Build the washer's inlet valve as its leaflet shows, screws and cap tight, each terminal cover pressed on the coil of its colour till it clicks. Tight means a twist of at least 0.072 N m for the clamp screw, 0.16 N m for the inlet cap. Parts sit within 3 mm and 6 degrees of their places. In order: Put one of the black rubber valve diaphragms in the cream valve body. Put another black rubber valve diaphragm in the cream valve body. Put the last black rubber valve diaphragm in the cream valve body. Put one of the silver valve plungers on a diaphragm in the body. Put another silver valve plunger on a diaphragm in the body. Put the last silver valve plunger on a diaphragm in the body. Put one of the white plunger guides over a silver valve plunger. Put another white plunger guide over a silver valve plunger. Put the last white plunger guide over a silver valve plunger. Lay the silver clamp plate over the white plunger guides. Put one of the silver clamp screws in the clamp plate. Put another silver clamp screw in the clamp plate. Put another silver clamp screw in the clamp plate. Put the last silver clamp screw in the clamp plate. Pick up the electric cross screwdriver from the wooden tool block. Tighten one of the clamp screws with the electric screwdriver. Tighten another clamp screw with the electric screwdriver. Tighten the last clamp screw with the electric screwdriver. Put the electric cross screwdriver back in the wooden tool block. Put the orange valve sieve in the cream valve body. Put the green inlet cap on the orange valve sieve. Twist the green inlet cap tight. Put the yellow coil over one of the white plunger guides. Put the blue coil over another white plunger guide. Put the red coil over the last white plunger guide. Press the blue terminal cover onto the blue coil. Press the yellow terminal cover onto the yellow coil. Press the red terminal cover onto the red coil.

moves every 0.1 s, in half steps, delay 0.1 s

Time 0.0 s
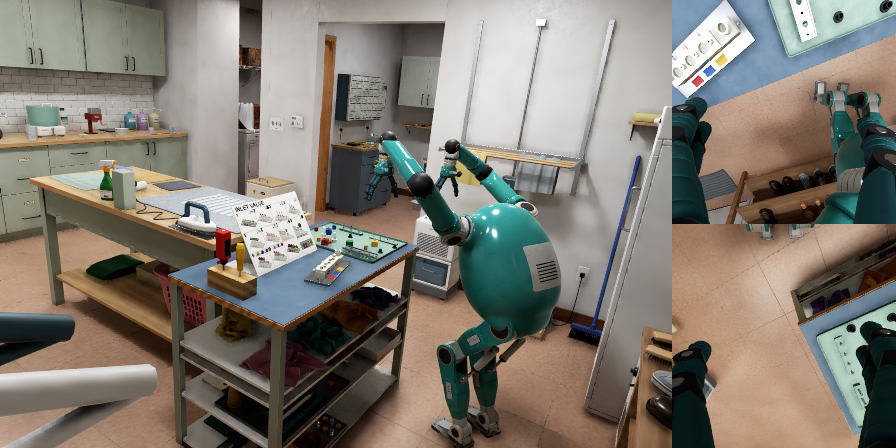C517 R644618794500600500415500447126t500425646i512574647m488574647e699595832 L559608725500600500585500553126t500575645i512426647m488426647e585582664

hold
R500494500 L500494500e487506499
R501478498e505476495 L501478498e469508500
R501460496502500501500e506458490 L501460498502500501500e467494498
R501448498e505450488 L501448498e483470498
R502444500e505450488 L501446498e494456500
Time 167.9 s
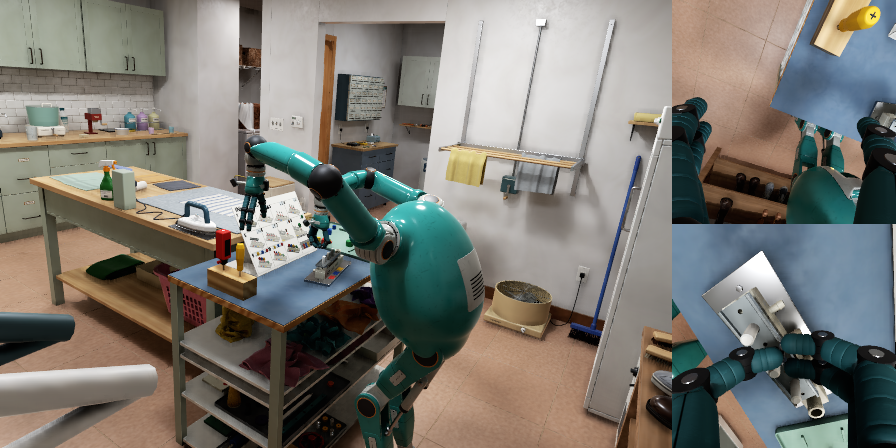C517 R496661696499600499434500575000t500490629i512506630m488507631e547596751 L444607605500600500524500597126t500575645i512426647m488426647e498562555

R524510625
R524510625
R525510627
R530510627e573504537
R536510623e574498531
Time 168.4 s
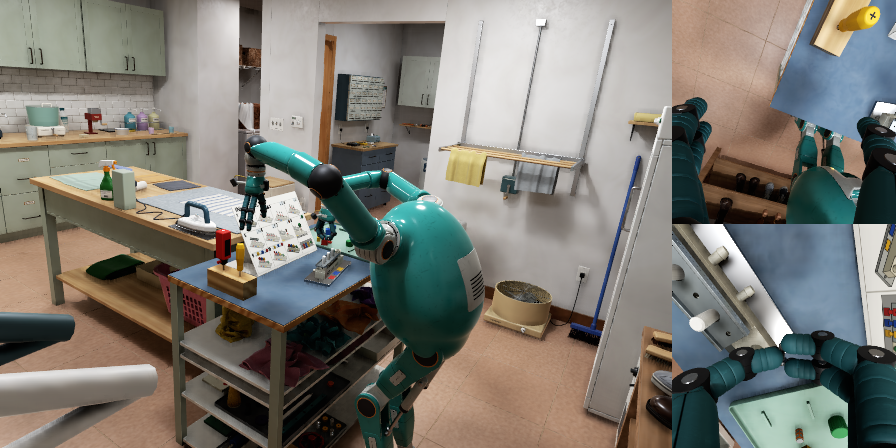C517 R502663730499600499434500575000t500490629i512506630m488507631e568599767 L444607605500600500524500597126t500575645i512426647m488426647e498562555

R546510619
R553510617
R561510614
R564508611
R567510610
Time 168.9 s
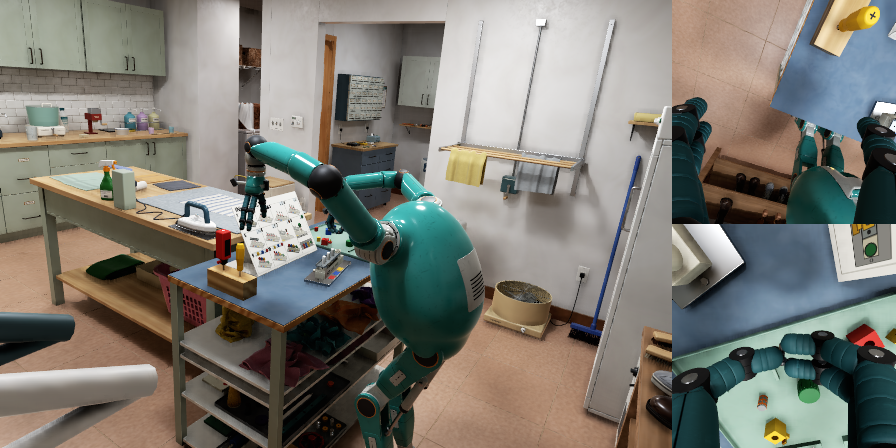C517 R514666763499600499434500575000t500490629i512506630m488507631e589600774 L444607605500600500524500597126t500575645i512426647m488426647e498562555

R567510610e563496505
R567510610
R566508607
R560510601
R554512589
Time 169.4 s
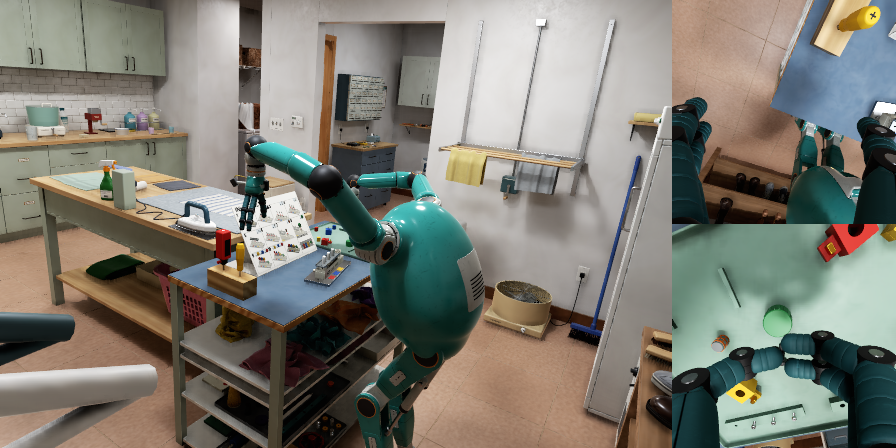C517 R532669792500600499434500575000t500490629i512506630m488507631e605600776 L444607605500600500524500597126t500575645i512426647m488426647e498562555

R545520575
R536528558
R520536534i500500501
R507538514e496504500
R501526503e498502499
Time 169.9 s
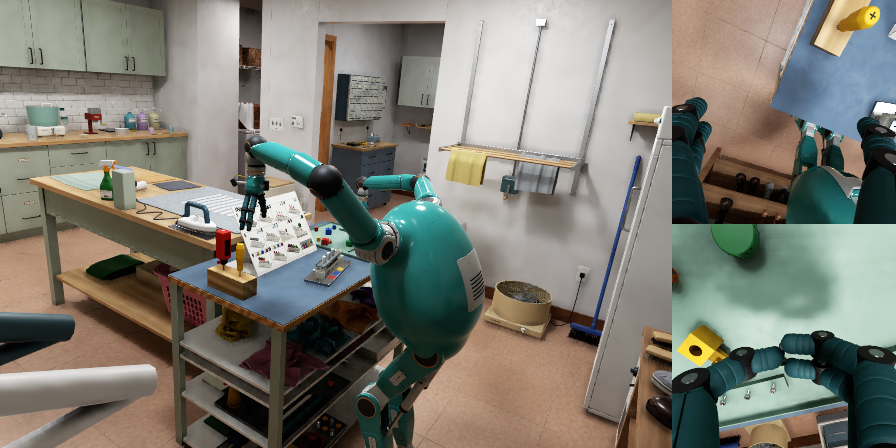C517 R543675811500600499434501575000t500490629i512506630m488507631e608604776 L444607605500600500524500597126t500575645i512426647m488426647e498562555

Rt500503499i500498499
hold
hold
hold
R500504500
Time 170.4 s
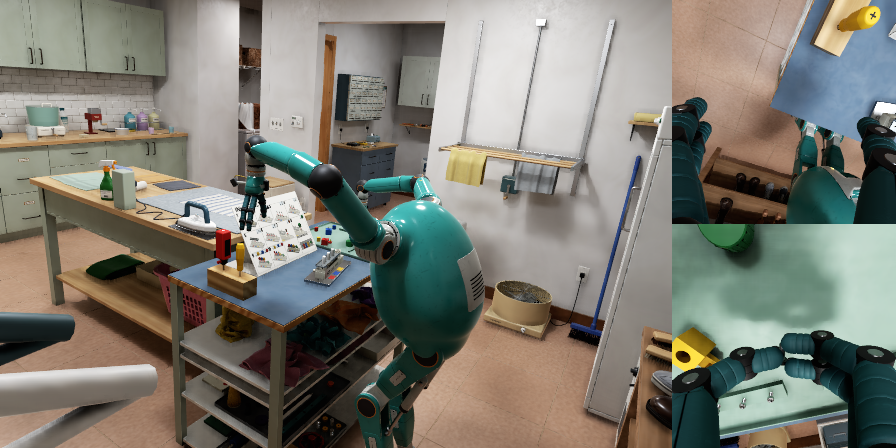C517 R543678811500600499434500575000t500491629i512506631m488508631e607604776 L444607605500600500524500597126t500575645i512426647m488426647e498562555

R500508500
R500512500
R500512500
R500510500
R500510500
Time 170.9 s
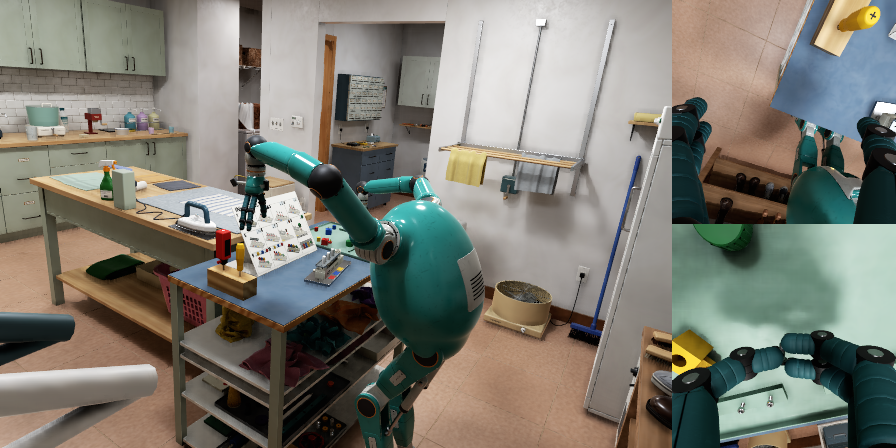C517 R543680811500600499434500575000t500491629i512506631m488508631e607605776 L444607605500600500524500597126t500575645i512426647m488426647e498562555

R500510500
R500510500
R500510500
R500510500
R500510500t500503498i500499500m500496498
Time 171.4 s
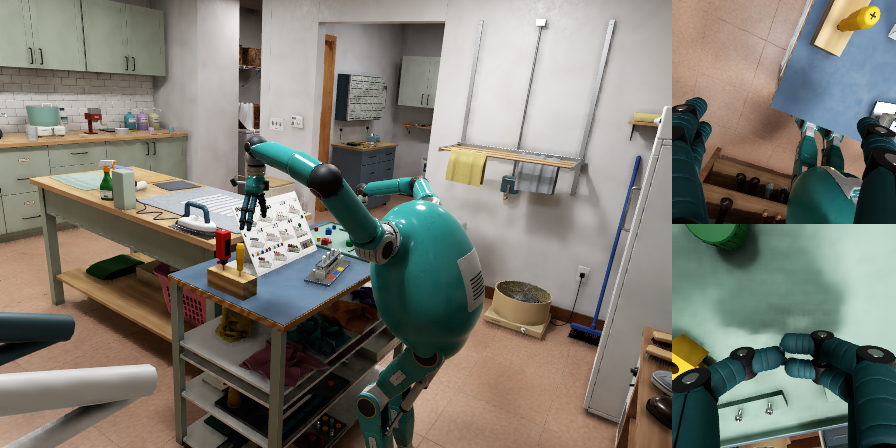C517 R543683811500600499434500575000t500491629i512506631m488508631e607606776 L444607605500600500524500597126t500575645i512426647m488426647e498562555

R500512500
R500512500
R500510500
R500510500
R500510500
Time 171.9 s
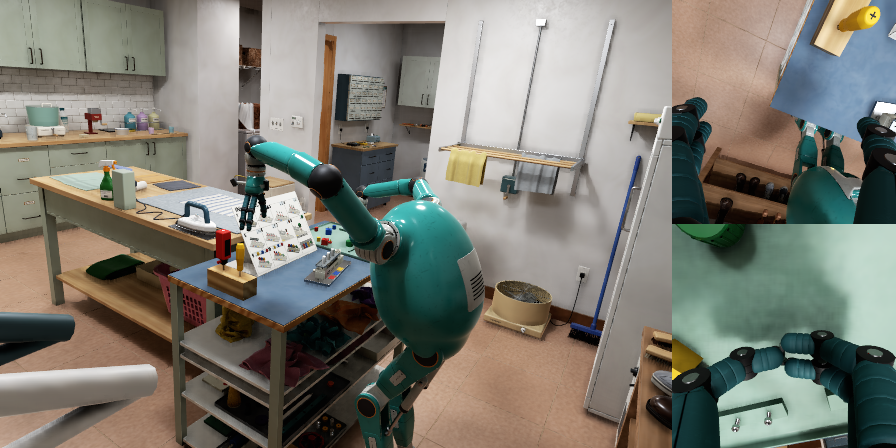C517 R543686811500600499434500575000t500491629i512506631m488508631e606607776 L444607605500600500524500597126t500575645i512426647m488426647e498562555

R498510499
R498510499
R500510500
R500510500
R500512500
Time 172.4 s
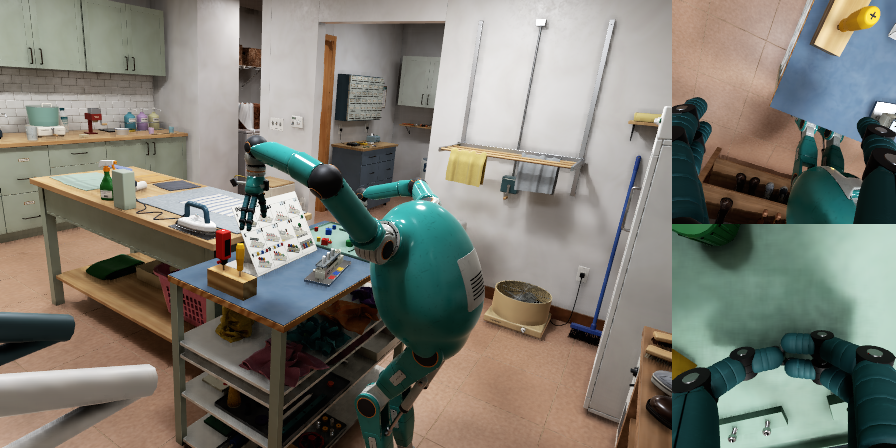C517 R543689811500600499434500575000t500491629i512506631m488508631e606608777 L444607605500600500524500597126t500575645i512426647m488426647e498562555

R500510500
R500506500
R500500500
hold
hold
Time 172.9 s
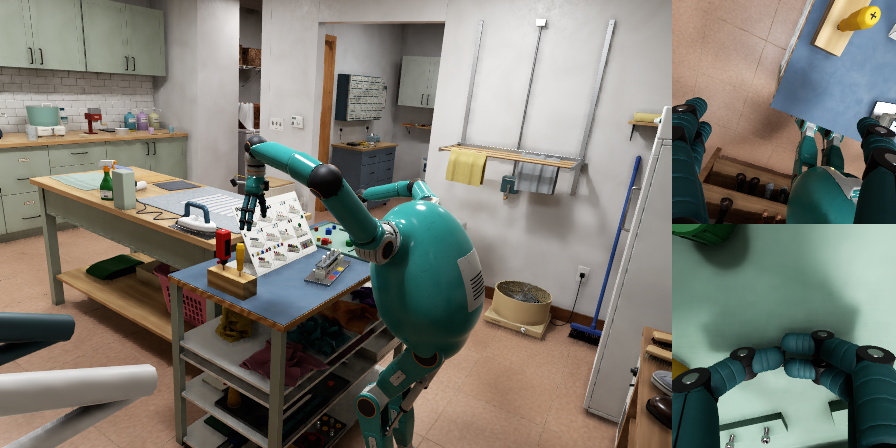C517 R542690811500600499434500575000t500491629i512506631m488507630e605609777 L444607605500600500524500597126t500575645i512426647m488426647e498562555

hold
hold
hold
Rt500501499i500499500m500498499
Rt500500499i500499500m500499500
Rt500498500i500502500m500502500
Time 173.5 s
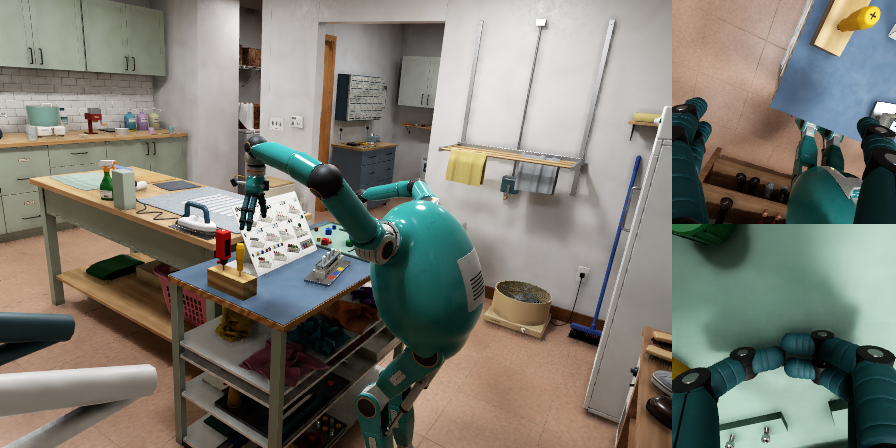C517 R543690811500600499434500575000t500491629i512506631m488507631e605609777 L444607605500600500524500597126t500575645i512426647m488426647e498562555

Rt500497500i500504500m500503500
Rt500496500i500505500m500505500
Rt500495500i500507500m500506500
hold
hold
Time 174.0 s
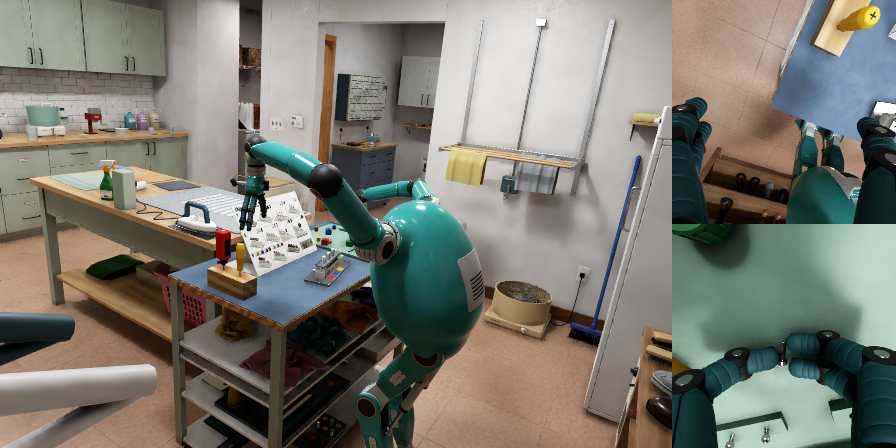C517 R543690811500600499434500575008t500486629i512511631m488512630e605609777 L444607605500600500524500597126t500575645i512426647m488426647e498562555

hold
hold
Rt500500501i500500499
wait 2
R502484501
R502470501
R500460500
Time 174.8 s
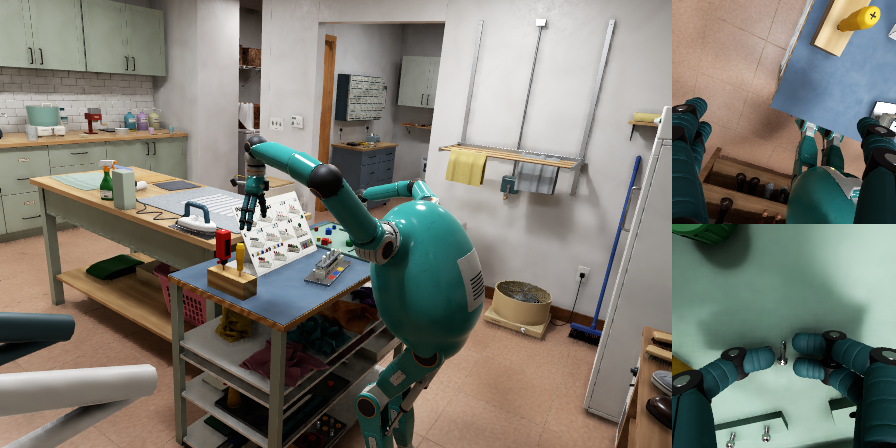C517 R543689811500600499434500575013t500484630i512514630m488515631e606609777 L444607605500600500524500597126t500575645i512426647m488426647e498562555

R500460500
R499460502
R499464502502500501500
R499478502
hold
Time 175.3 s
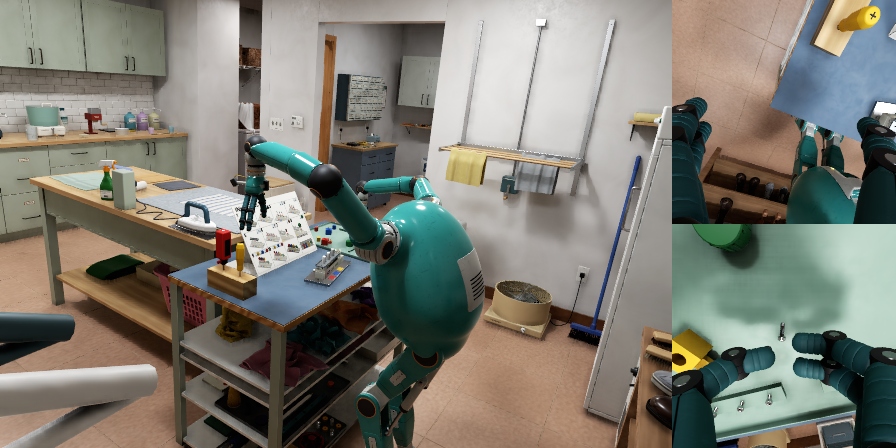C517 R543679811499600500434499575013t500484630i512514630m488515631e608605776 L444607605500600500524500597126t500575645i512426647m488426647e498562555

hold
hold
R526486506500524500500
R556472512500550500500
R586478518500574500500
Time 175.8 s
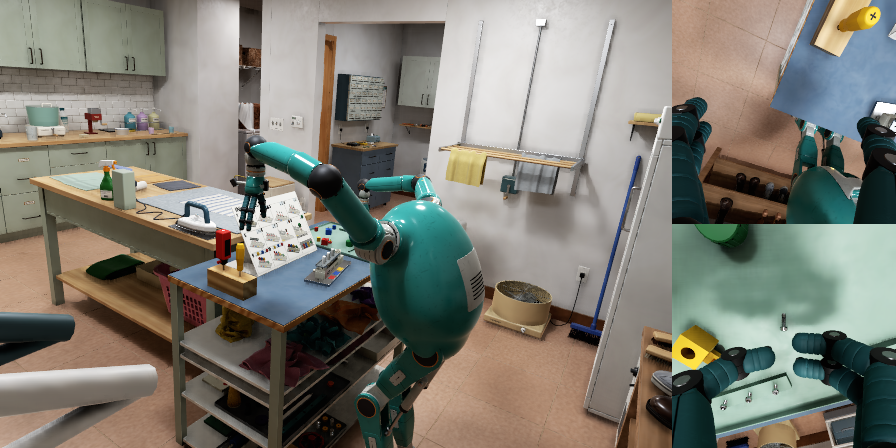C517 R546676812499600501444499583013t500484630i512514630m488515631e609604776 L444607605500600500524500597126t500575645i512426647m488426647e498562555

R605496524498592499500
R612504527498602499500
R609504525500604500500
R606504522500606500500
R604504521498608499500
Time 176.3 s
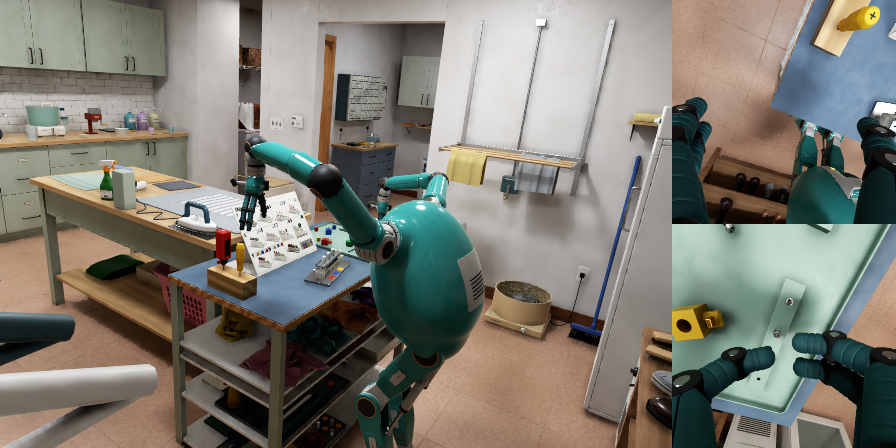C517 R574675819500600500528500596013t500484630i512514630m488515631e627599772 L444607605500600500524500597126t500575645i512426647m488426647e498562555

R600504524498608499500
R600502524501606498500
R600502524501606498500
R601504522500606500500
R605504524500606500500
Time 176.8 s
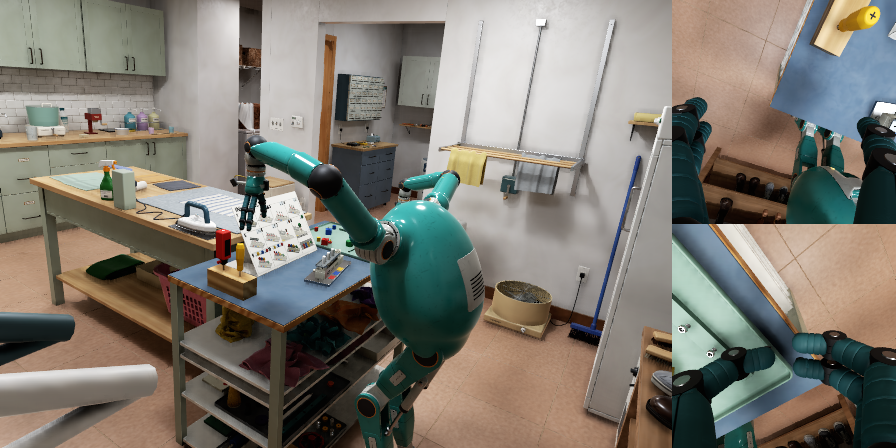C517 R601676825500600499596500529013t500484630i512514630m488515631e639595766 L444607605500600500524500597126t500575645i512426647m488426647e498562555

R607504525500604500500
R607504525500600500500
R605502524500592500500
R595502522500576500500
R579502518501560498500
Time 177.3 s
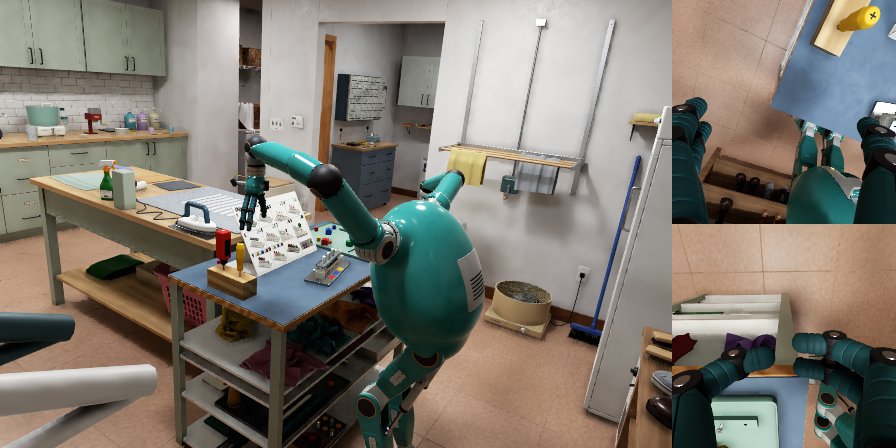C517 R629677832499600499581500441013t500484630i512514630m488515631e643593763 L444607605500600500524500597126t500575645i512426647m488426647e498562555

R546502510501534498500
hold
R500500500
hold
B500500501
B499504509
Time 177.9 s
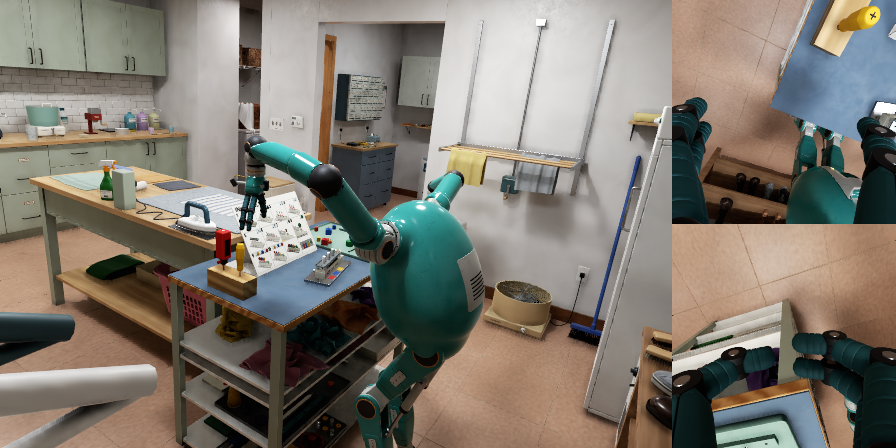C517 R637677834499600499567500426013t500484630i512514630m488515631e643594764 L444607605500600500524500597126t500575645i512426647m488426647e498562555

B498510523
B497517539
B496523553
B496527563
B495529569
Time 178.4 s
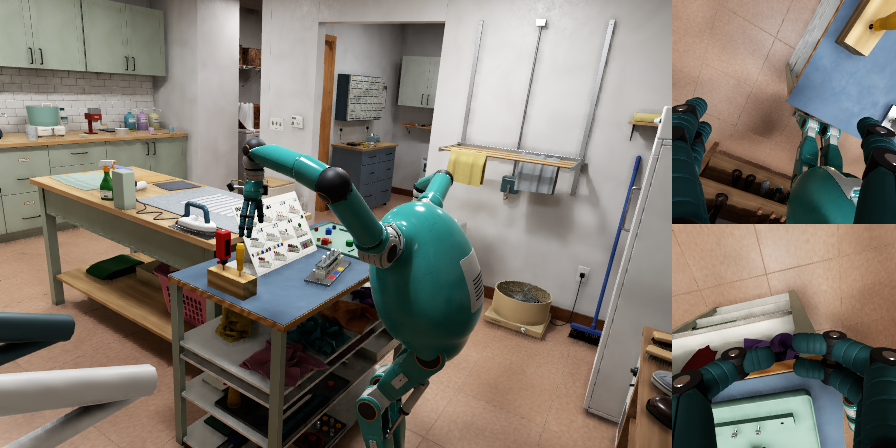C517 R614677833499600499575500433013t500484630i512514630m488515631e626594763 L446607585500600500514500599126t500575645i512426647m488426647e505562540

B494530570
B494529567
B495525559
B496520548
B498514534
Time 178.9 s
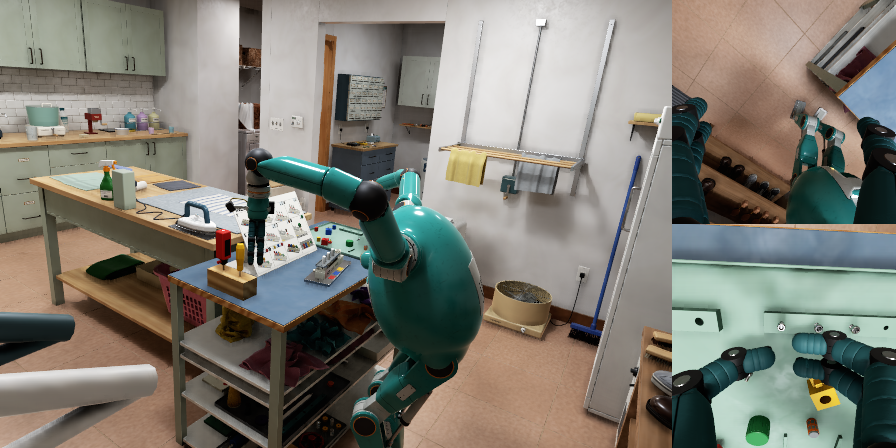C517 R559677818500600499589500454013t500484630i512514630m488515631e589594755 L458607536500600500489500599126t500575645i512426647m488426647e526562509

B499507518
hold
hold
hold
hold
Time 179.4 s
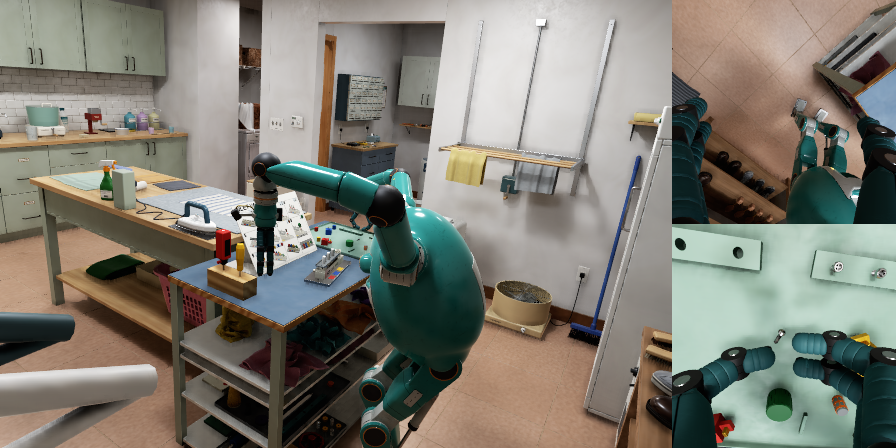C517 R546677813500600499592500460013t500484630i512514630m488515631e579594751 L463607525500600500482500598126t500575645i512426647m488426647e533562502

hold
hold
hold
R500502500
R499514501
R497528500500502500500
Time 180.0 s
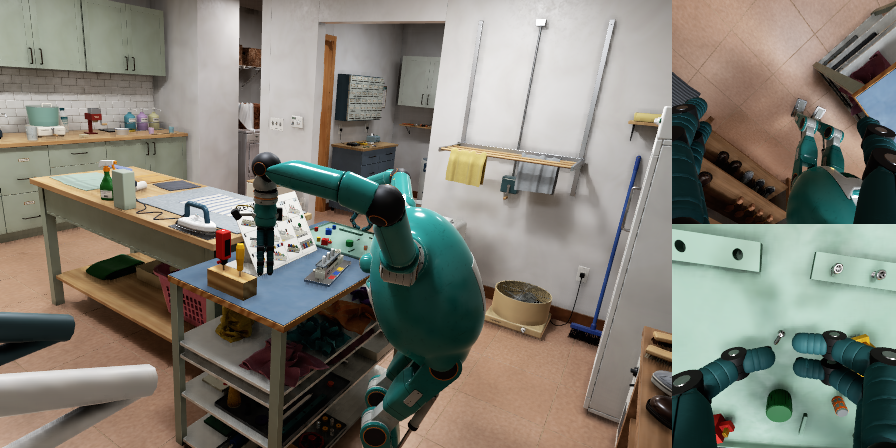C517 R546677813500600499592500460013t500484630i512514630m488515631e579594751 L463607525500600500482500598126t500575645i512426647m488426647e533562502

R496534501
R497534500500502500500
R499534501
R497534500
R499530501
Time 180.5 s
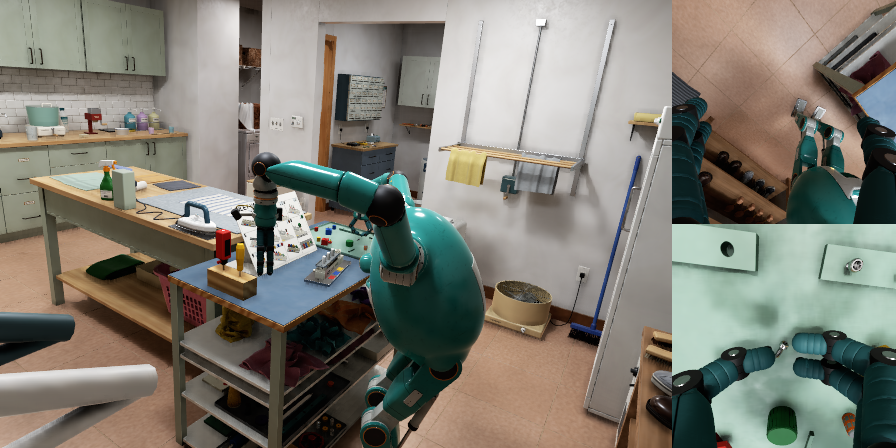C517 R545686813500600499591500458013t500484630i512514630m488515631e576598752 L463607525500600500482500598126t500575645i512426647m488426647e533562502

R500526500
R500514500
hold
hold
hold
R500502500
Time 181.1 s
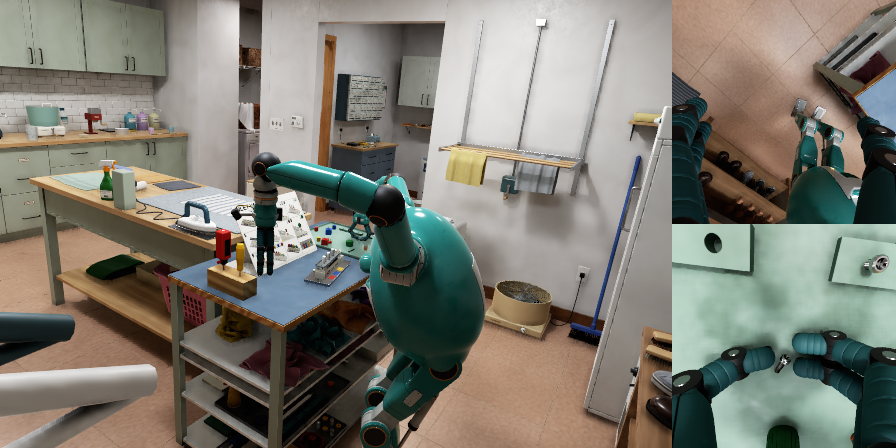C517 R545691813500600499591500458013t500484630i512514630m488515631e575600753 L463607525500600500482500598126t500575645i512426647m488426647e533562502

hold
R500502500
R500502500
R500504500
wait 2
Rt500505500i500495500m500495500
hold
Rm500495500
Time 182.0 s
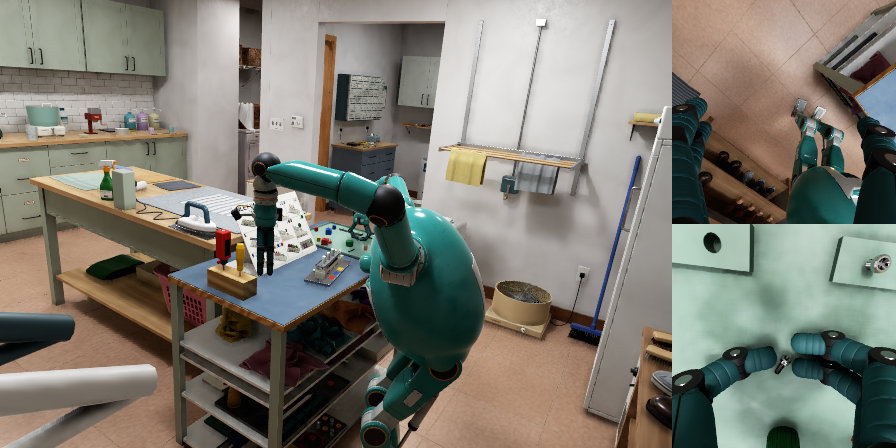C517 R545691813499600499591500458008t500487629i512512630m488512630e574600753 L463607525500600500482500598126t500575645i512426647m488426647e533562502

Rt500503500i500496500m500495500
Rt500503500i500496500m500495500
Rt500498500i500496500m500501500
Rt500499500i500501500m500499500
Rt500502498i500500499m500498499
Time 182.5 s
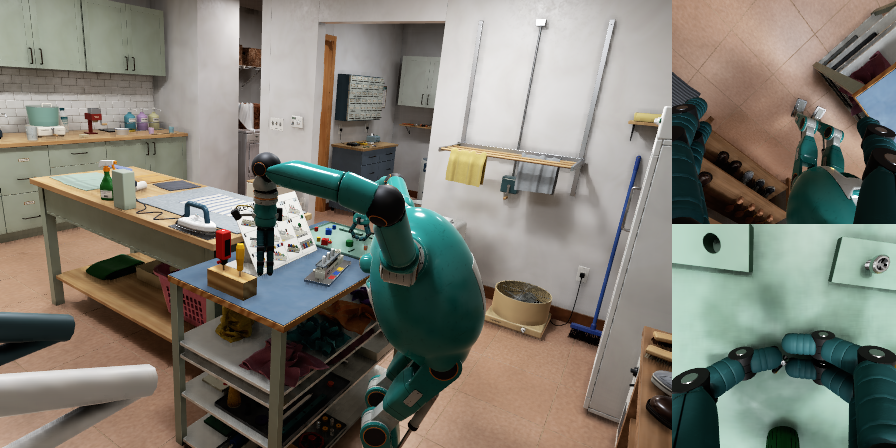C517 R545691813499600499591500458001t500489629i512506630m488509630e574600753 L463607525500600500482500598126t500575645i512426647m488426647e533562502

R500502500t500502499
Rt500502499
hold
R500502500
hold
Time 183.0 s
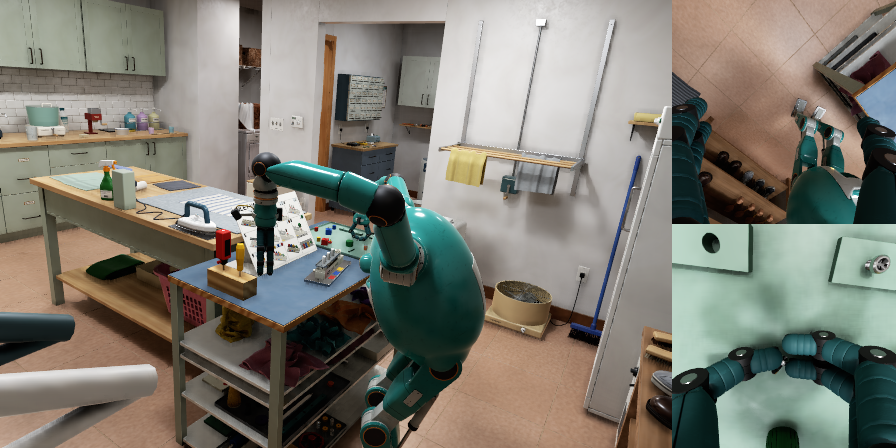C517 R545691813500600499591500458000t500490628i512507629m488508630e574600753 L463607525500600500482500598126t500575645i512426647m488426647e533562502

hold
hold
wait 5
R500504500
hold
R500502500
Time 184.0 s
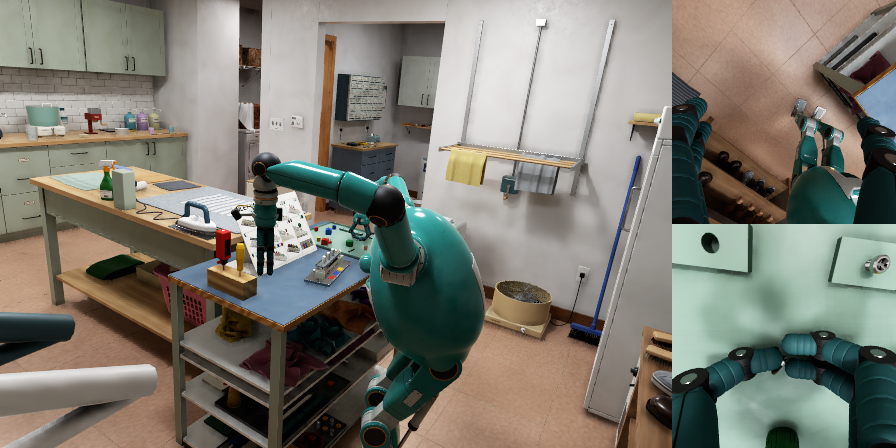C517 R545691813499600499591500458000t500490628i512507629m488508630e574600753 L463607525500600500482500598126t500575645i512426647m488426647e533562502

hold
hold
R500498500
R500492500
R499488501
R500486500t500501500
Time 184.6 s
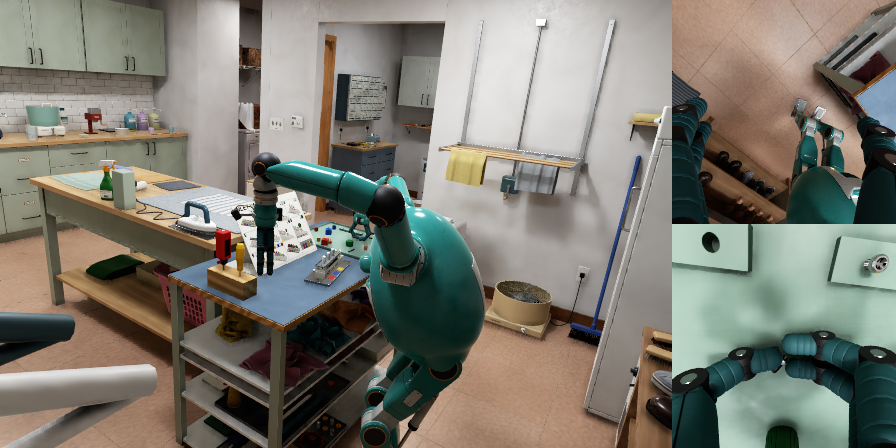C517 R545691813500600499591500458000t500490629i512507629m488508630e575600753 L463607525500600500482500598126t500575645i512426647m488426647e533562502

R500482500
R501476501501500499500
R500470500m500498499
R499470499
R500482500
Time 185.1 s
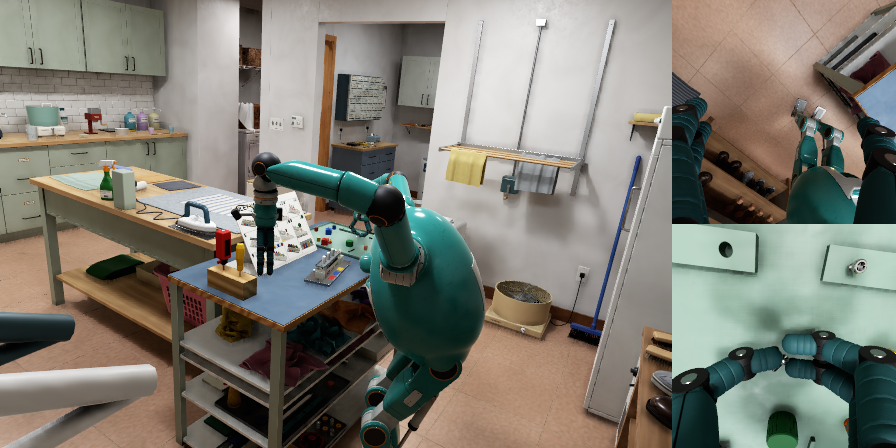C517 R545685813500600500591500458000t500490629i512507629m488508630e577597752 L463607525500600500482500598126t500575645i512426647m488426647e533562502

hold
hold
R493472493500490500500
R482448478500474500500
R459452451500448500500
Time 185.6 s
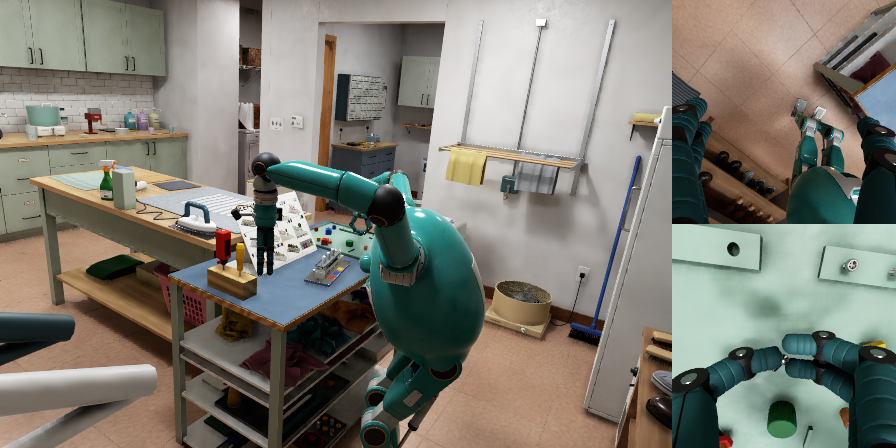C517 R544681813500600500592500461000t500490629i512507629m488508630e578595751 L463607525500600500482500598126t500575645i512426647m488426647e533562502

R436472423500424500500
R422484409500408500500
R421490407499398499500
R423492410499396499500
R425490414497396500500i500499500
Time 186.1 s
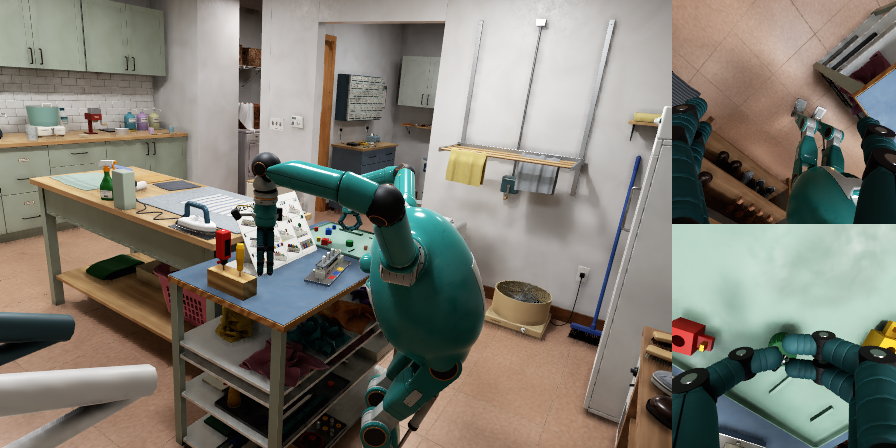C517 R528672793500600501595499531000t500490629i512507629m488508630e583589749 L463607525500600500482500598126t500575645i512426647m488426647e533562502

R427490414497396500500
R429492416500394500500m500497498
R432492419500394500500
R432492422499396501500
R430492420497396500500t500502499
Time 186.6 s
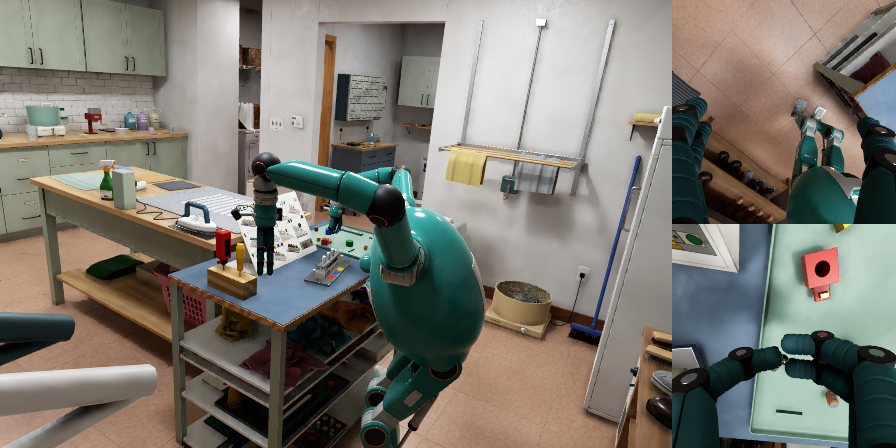C517 R509670770500600501527499596000t500490629i512506629m488508630e579591750 L463607525500600500482500598126t500575645i512426647m488426647e533562502

R432492419499394499500m500498499
R430490417500394500500
R426490416500394500500e436522502
R423490413500396500500
R423488410499398501500
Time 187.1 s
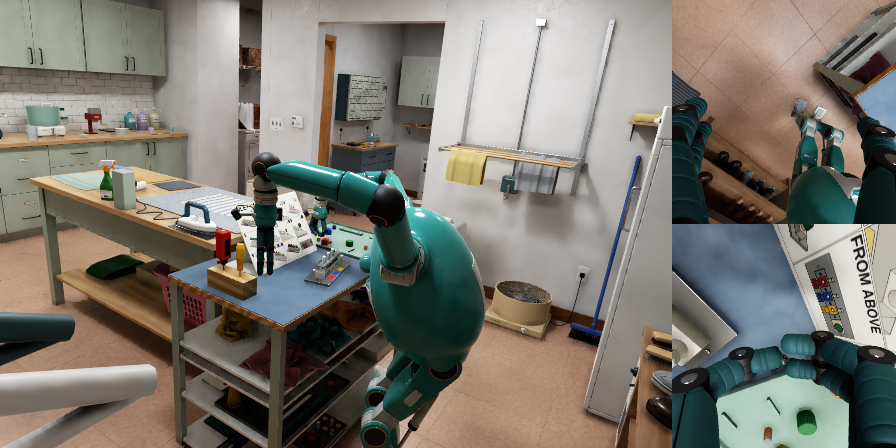C517 R491667748500600501434499575000t500490629i512506629m488508630e565597752 L463607525500600500482500598126t500575645i512426647m488426647e533562502

R426492413499404499500
R429490419500414500500
R437492427500430500500
R451494439500446500500
R471496464500468500500
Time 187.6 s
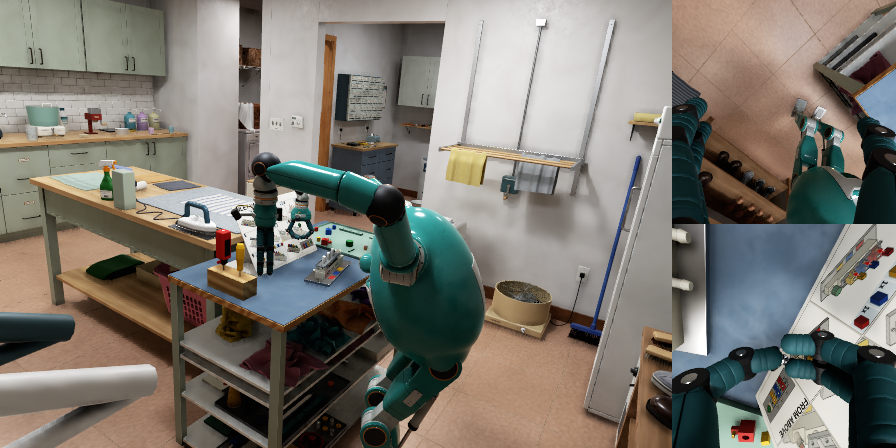C517 R471664725500600500400500502000t500490629i512506629m488508630e543604748 L463607525500600500482500598126t500575645i512426647m488426647e533561502

hold
hold
hold
hold
hold
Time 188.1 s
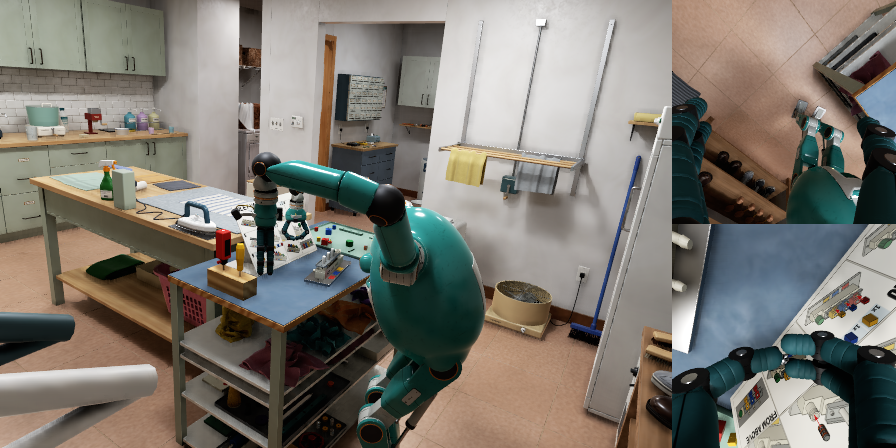C517 R468664721500600500401500488000t500490629i512506629m488508630e539606747 L463607525500600500482500598126t500575645i512426647m488426647e533562502

B499498498
B495493494
B489486487
B483479481
B478474476
B474470472
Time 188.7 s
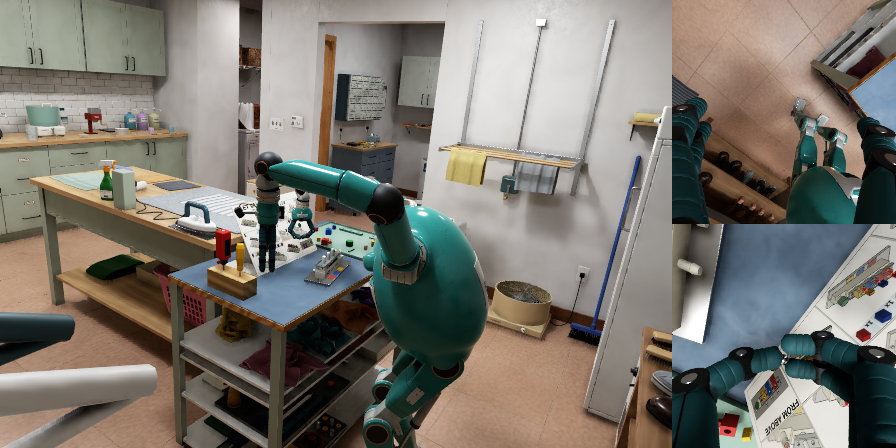C517 R476664729500600500400500492000t500490629i512506629m488508630e548606752 L465607533500600500486500599126t500575645i512426647m488426647e534562508

B473468470
B473467469
B474468470
B476471473
B480476478
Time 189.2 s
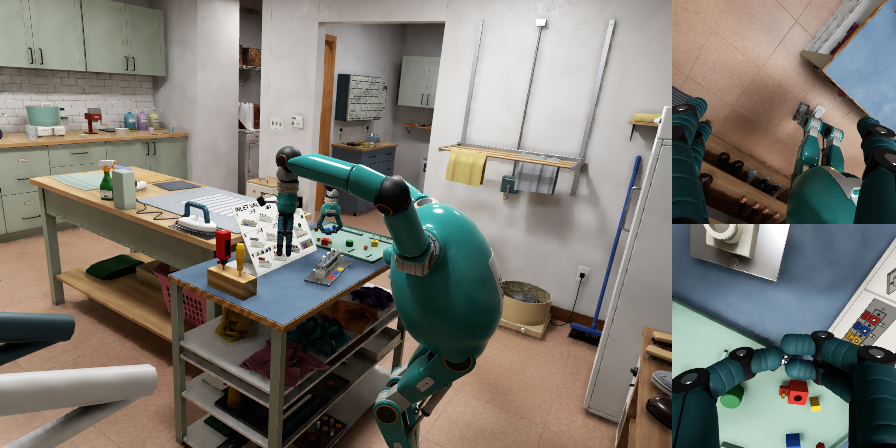C517 R508664754500600500400500503000t500490629i512506629m488508630e581606769 L475607561500600500497500600126t500575645i512426647m488426647e540561527

B484482483
B490489489
B496495495
B498496496
B496491493
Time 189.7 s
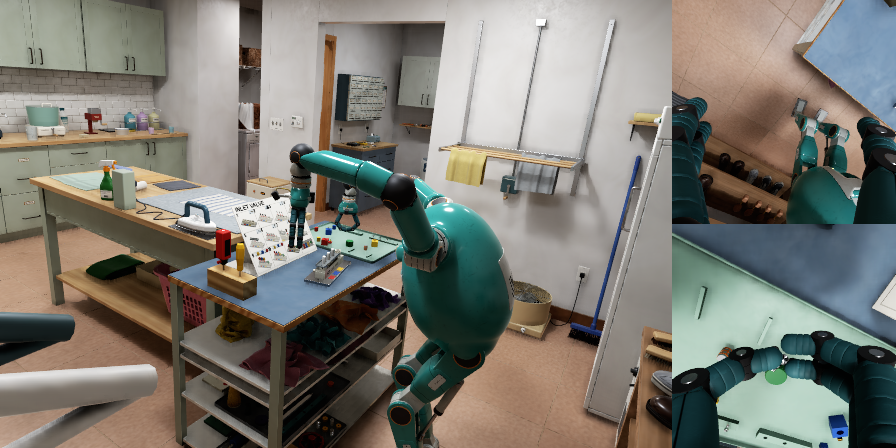C517 R525664764499600500400499508000t500490629i512506629m488508630e599606775 L481606574500600500502500600126t500575645i512426647m488426647e544561537

B492484487
B488477482
B485472477
B483469474
B482467472
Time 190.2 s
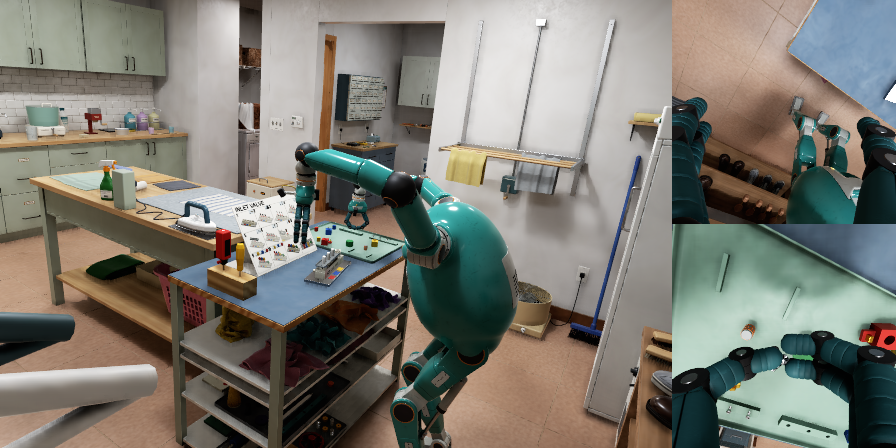C517 R539664776500600500401500514000t500490629i512506629m488508630e614606783 L485607588500600500508500600126t500575645i512426647m488426647e547562547

B482466472
B482467473
B483469474
B485472476
B488476480
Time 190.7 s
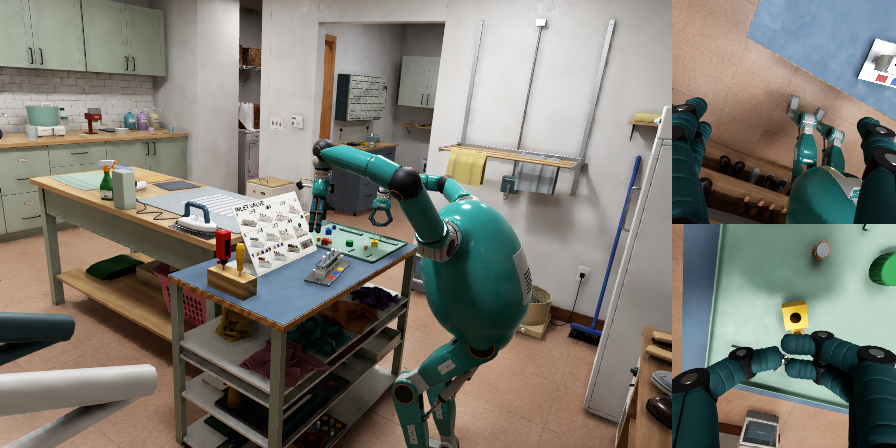C517 R570664795500600500403499524000t500490629i512506629m488508630e645606794 L497607614500600500518500598126t500575645i512426647m488426647e554561567

B491481485
B494487490
B497494495
hold
hold
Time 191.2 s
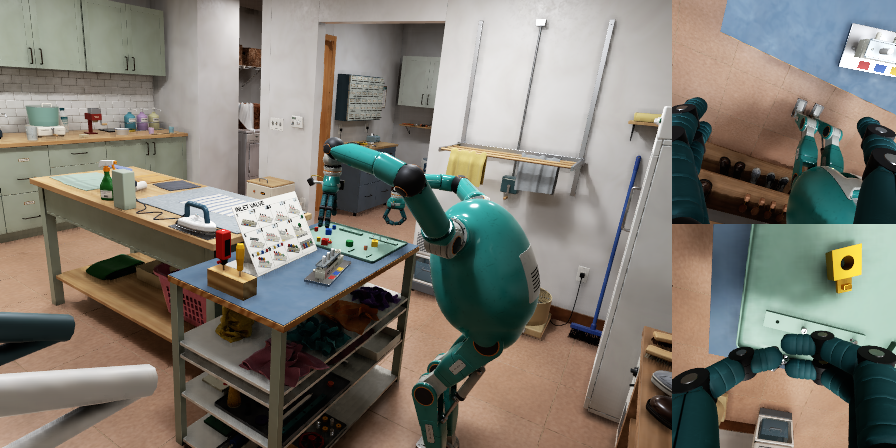C517 R586664804499600500404499529000t500490629i512506629m488508630e661606799 L504607626500600500523501597126t500575645i512426647m488426647e558561577

hold
hold
hold
hold
hold
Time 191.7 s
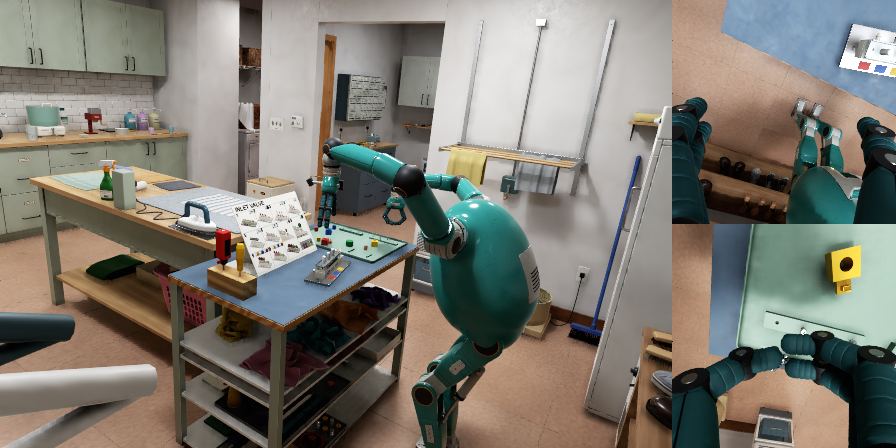C517 R586664803500600500404500529000t500490629i512506629m488508630e661606799 L503607626500600500523500597126t500575645i512426647m488426647e558562576

R504512500483496514500
R510524498466492529500
R511526500458490536500
R508522501458490536500
R506522502458490536500
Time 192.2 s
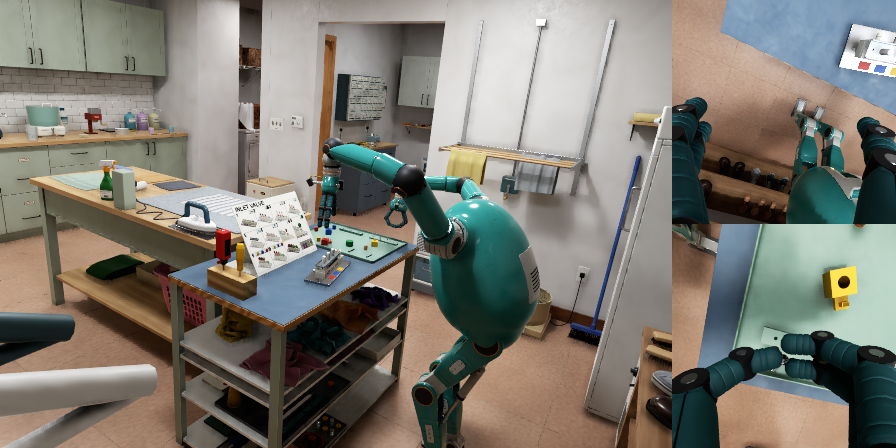C517 R587668802484597480404489525000t500490629i512506629m488508630e669607799 L503607626500600500523500597126t500575645i512426647m488426647e558562576

R505524504458490536500
R505526504458490536500
R503528503461490535500
R501530503464490533500
R502534501468492528500
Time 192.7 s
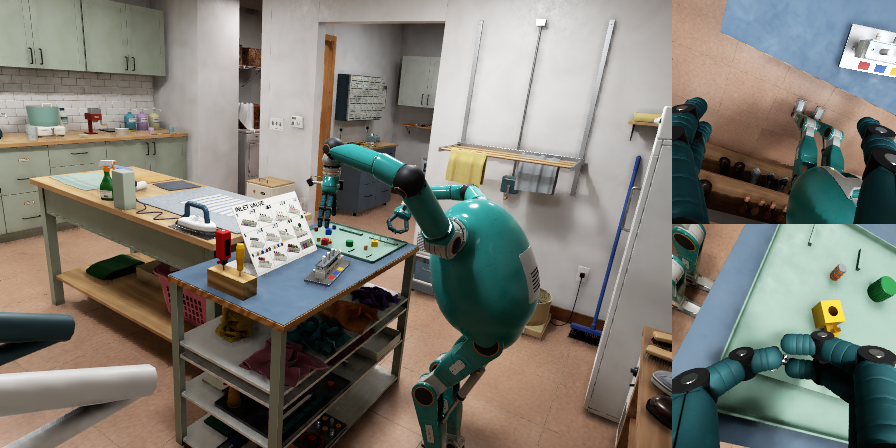C517 R587673802461575446408470524000t500490629i512506629m488508630e675617798 L503607626500600500523500597126t500575645i512426647m488426647e558562576

R502536501482496516500
R500534500493498506500
R501520498
R501508498
hold
